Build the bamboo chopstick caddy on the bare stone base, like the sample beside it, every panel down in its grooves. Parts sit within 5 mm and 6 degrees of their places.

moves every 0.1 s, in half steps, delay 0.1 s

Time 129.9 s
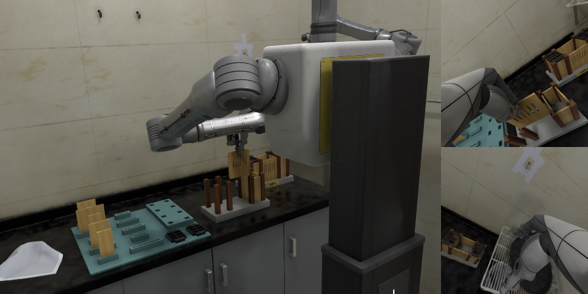C514 R593525667500600500461500592104t509490633i525612635m507613635r489613631e669500594 L513592597497600508555509417000t517457634i518444636m507451568r489453560e453554525

L499504497t503473488
L499508497t503473488
L499516497t503473488
L499520497t503473488
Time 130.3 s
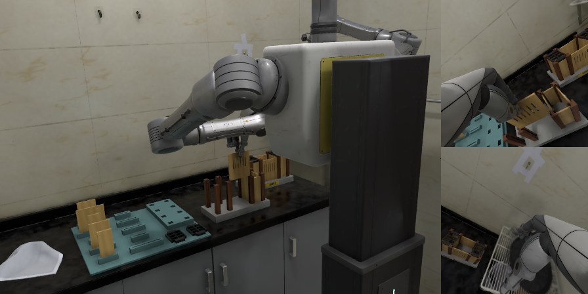C514 R592525667500600500461500592104t509490633i525612635m507613635r489613631e669500594 L512594597496599509556510418000t517457634i518444636m507451568r489453560e454556524

L499516496t503473488e502502501
L501506496t503473488
Lt503473488
L499498497t503473488
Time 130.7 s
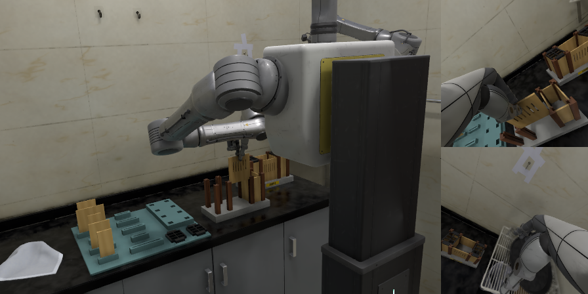C514 R593525667500600500461500592104t509490633i525612635m507613635r489613631e669500594 L513597597496599509556510418000t517457634i518444636m507451568r489453560e454557524

Lt503473488
L499508497t503473488
L499526497t503473487
L499546497t503473487
L499566497t503473488e510526489
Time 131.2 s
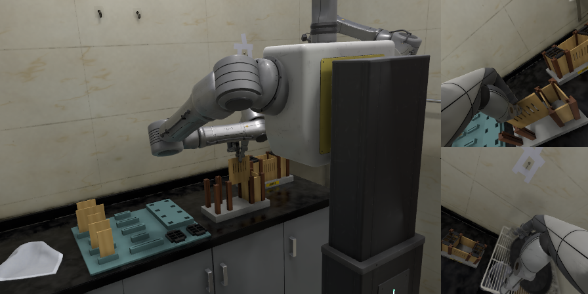C514 R593525667500600500461500592104t509490633i525612635m507613635r489613631e669500594 L512600597496599509556510418000t517457634i518444636m507451568r489453560e454558523

L501576498t503473488e511530487
L499580496t503473488e513532486
L499570496t503473488e513530486
L499554497t503473488e512522491
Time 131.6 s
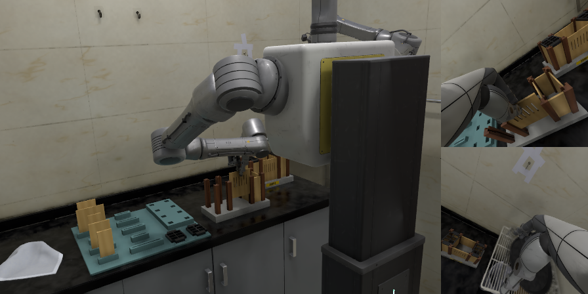C514 R593525667500600500461500592104t509490633i525612635m507613635r489613631e669500594 L512615597496600509556510418000t517457634i518444636m507451568r489453560e456564520

L499536497t503473488
L499520496t503473488
L501508496t503473488
L501502498t503473488
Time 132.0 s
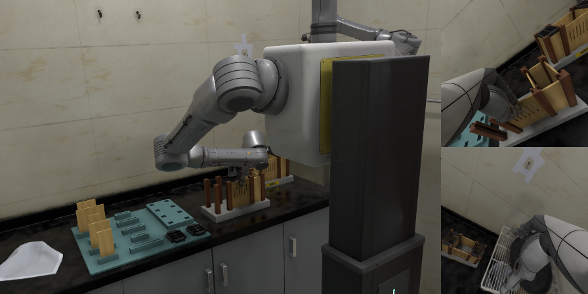C514 R593525667500600500461500592104t509490633i525612635m507613635r489613631e669500594 L512624597496599509556510418000t517457634i518444636m507451568r489453560e457568518

Lt503473488
Lt503473488
Lt503473488
Lt503473488
Lt503479491i504522490
L499500497t501493498i501508498
L499502497t500501500i500499500
hold
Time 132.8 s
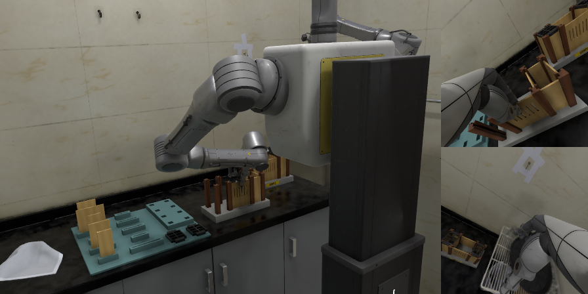C514 R593525667500600500461500592104t509490633i525612635m507613635r489613631e669500594 L512625597496599509556510418000t517458634i518443636m507451568r489453560e458568518

L499500496i500499500
Lt500499499i500498500
L499496497t500501499i499493500
L499494497t499505499i498485500m500501504r500501503
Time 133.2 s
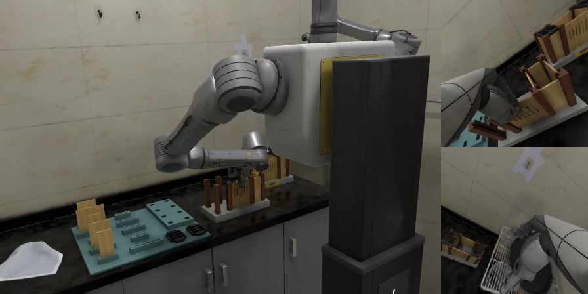C514 R593525667500600500461500592104t509490633i525612635m507613635r489613631e669500594 L512625597496599509556510418000t517462634i518444636m507451568r489453560e458568518

L499488497t499506500i498485500m500501506r500501506
L499472497t499504500i499495499m500501508r500501506
L497456497t500500501i500502500m500500505r500501506
L485450495m500499504r500502505e481474506
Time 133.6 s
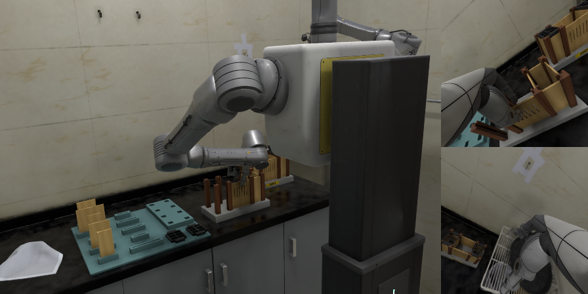C514 R592525667500600500461500592104t509490633i525612635m507613635r489613631e669500594 L512622597496599510556510418009t516466634i516430636m507453574r489455566e457568518

L465452490498500499500i500502500m500500502e467468497
L430466482t500499500m500500502r500501502e444470472
L399484473498500499500m500500502e427472447
L380494469498502499500e419470429
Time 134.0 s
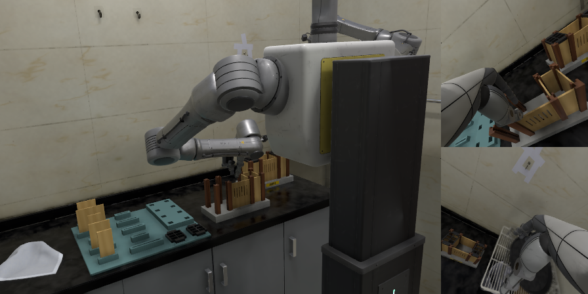C514 R593525667500600500461500592104t509490633i525612635m507613635r489613631e669500594 L502613595496600509556509418006t516465635i517434636m507453578r489457571e445560512

L374498467498502499500m500500502e421464422
L374500467498502499500e428462420
L374502467496500499500e435460420
L372504466496500499500e443460421
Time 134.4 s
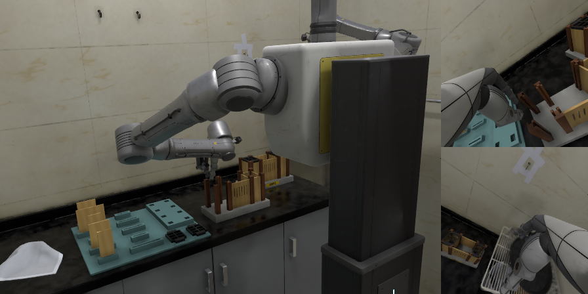C514 R592525667500600500461500592104t509490633i525612635m507613635r489613631e669500594 L475613588497600507555508417006t516465635i517434636m507453580r489457571e429553495

L371504468498502499500e450458423
L371506468498502499500e458460426
L371508468498502499500e466460433
L374508467498502499500e472460440
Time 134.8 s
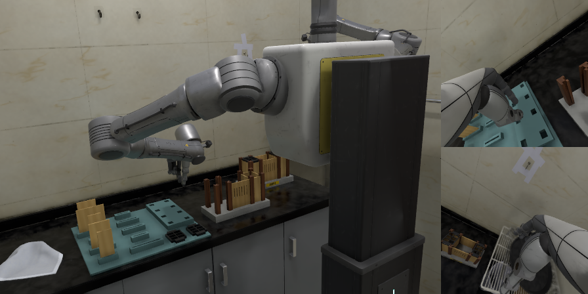C514 R593525667500600500461500592104t509490633i525612635m507613635r489613631e669500594 L452614582498600505554505416006t516465635i517434636m507453580r489457571e422546482

L374508467498500499500
L374508467496500499500
L371508468
L371508468498502499500e489468471
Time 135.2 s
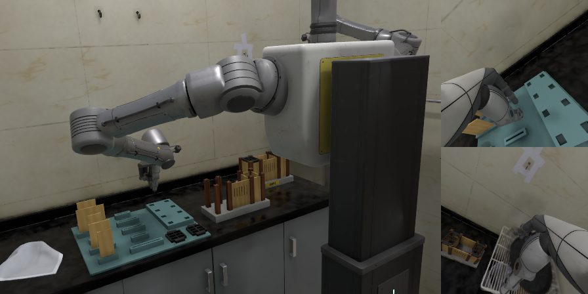C514 R592525667500600500461500592104t509490633i525612635m507613635r489613631e669500594 L425616575499600503553503415006t516465635i517434636m507453580r489457571e417538470

L374508467498502499500e491468482
L374506467498502499500e494474494
L376506467e496478501
L378506468
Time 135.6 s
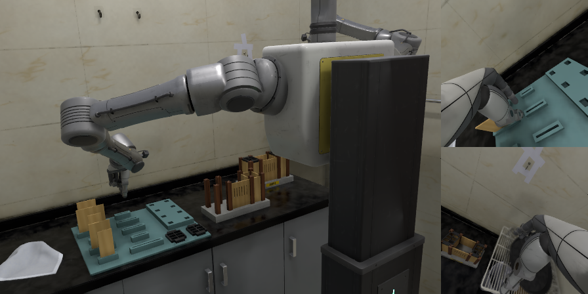C514 R592525667500600500461500592104t509490633i525612635m507613635r489613631e669500594 L397618568500600501552501414006t516465635i517434636m507453580r489457571e415531464

L385504471497500501500
L410504477
L438502485
L469500491
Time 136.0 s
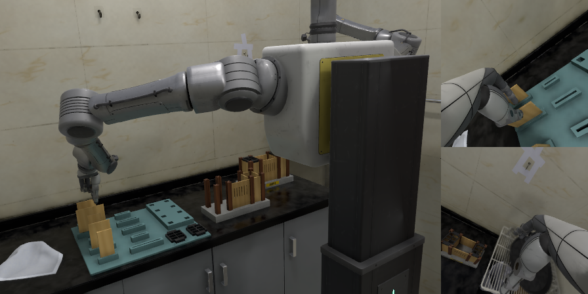C514 R592525667500600500461500592104t509490633i525612635m507613635r489613631e669500594 L372620562501600500551499414006t516465635i517434636m507453580r489457571e414526468

hold
hold
L503498497500500500500
hold
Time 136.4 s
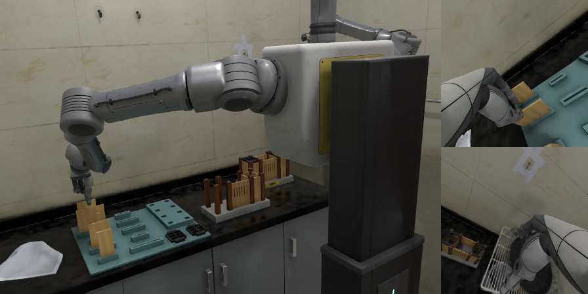C514 R592525667500600500461500592104t509490633i525612635m507613635r489613631e669500594 L370620561500600499552499414006t516465635i517434636m507453580r489457571e414526469

hold
hold
hold
L504498499
hold
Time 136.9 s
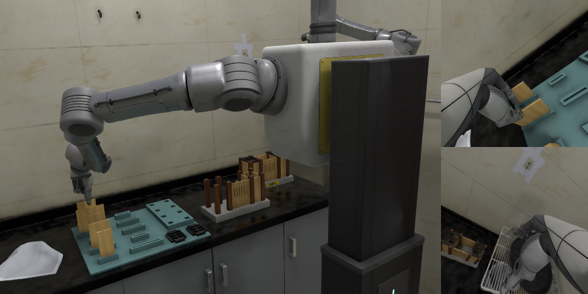C514 R592525667500600500461500592104t509490633i525612635m507613635r489613631e669500594 L370620561500600499551499414006t516465635i517434636m507453580r489457571e414526469

hold
hold
L503514497502500501500
L505530498t500498500i500502500
L503542497t501494500i501505500
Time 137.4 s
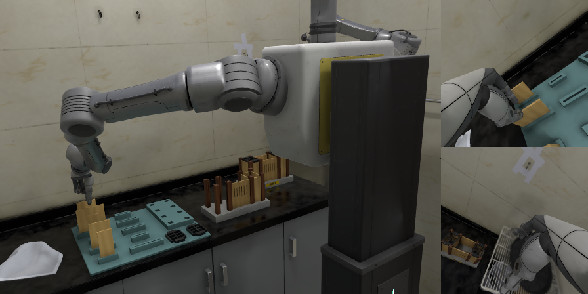C514 R592525667500600500461500592104t509490633i525612635m507613635r489613631e669500594 L370622561500600500552500414005t516465635i517434636m507453580r489457571e415529469

L503542499i501505500
L501528496t501495500i501505500
Lt501495500i500505500
Lt501495500i500505500
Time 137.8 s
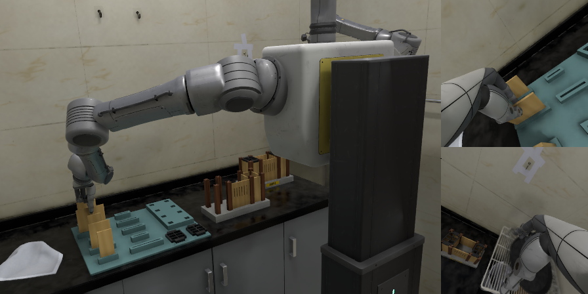C514 R592525667500600500461500592104t509490633i525612635m507613635r489613631e669500594 L370629561500600500551500414000t517459635i518440636m507453580r489457571e416534470

Lt501495498i501505498
Lt501485494i503516493m500500497r500500498
Lt503475489i505525488r500500497
L503494499t503473487i505527486m500500496r500500497
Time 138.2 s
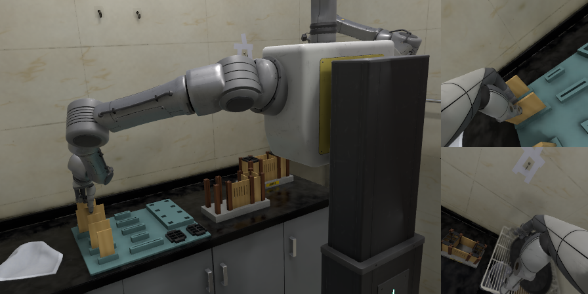C514 R592525667500600500461500592104t509490633i525612635m507613635r489613631e669500594 L370629561500600500551500414000t517457634i518442636m507453580r489457571e416534470

L503474499t503473487m500500497r500500497
L504454499t503473488m500500497r500500497
L523444506t503473488m500500497r500500497
L550446515t503473488m500500497r500499497e494468494
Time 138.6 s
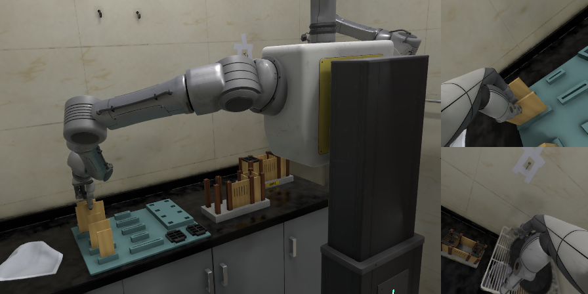C514 R592525667500600500461500592104t509490633i525612635m507613635r489613631e669500594 L370625561500600500552500414000t517456634i518442635m507452575r489457566e415531468

L579452528500502500500t503473488m500500497r500499497
L601456537502502501500t503473488m500500497r500499497
L615458542t503473488m500500497
L616458543t503473488m500500497r500499498
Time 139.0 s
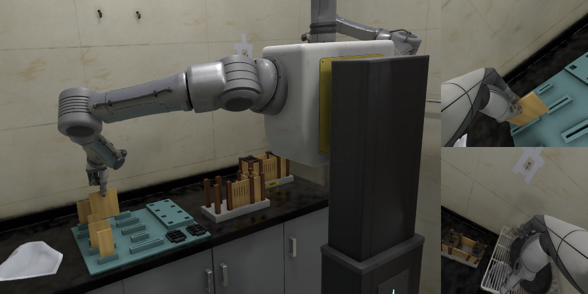C514 R592525667500600500461500592104t509490633i525612635m507613635r489613631e669500594 L385614567499600501551501414000t517456634i518442635m507452571r489456563e414526465

L616460543t503473488m500499498e503500533
L616460545503500499500t503473488r500498499e505498542
L612458543t503473488
L615460542502500501500t503473488
